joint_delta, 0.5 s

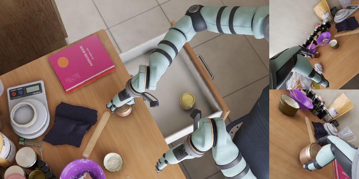R joints 41 53 -24 95 59 -85 67, 601 -329 302, -1 0 -100, 99 -17 -1, 51, tips 13 6 105, 18 69 106, 3 70 106. L joints 84 12 -38 90 82 -142 116, 558 -56 491, -1 0 -100, -100 0 1, 81, tips 13 10 103, 18 -89 104, 3 -89 105. Torso joints 171. Camera 745 150 1791, -13 -33 -94, -89 45 -3

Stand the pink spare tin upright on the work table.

R496496498494488513495485t499513499i500492500m500494499 L500499500498498503497500
